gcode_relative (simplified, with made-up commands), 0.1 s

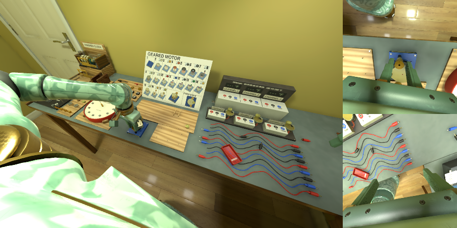R 519 -355 232, 0 0 -100, 0 -100 0, 110. L 345 372 60, 0 -1 -100, -1 100 -1, 29. Base. Camera 147 39 532, 58 33 -74, 49 -87 0

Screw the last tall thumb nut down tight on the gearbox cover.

T2 G91 G1 X0.0 Y0.0 Z0.0 A0.2 B0.1 C11.7 S29.4
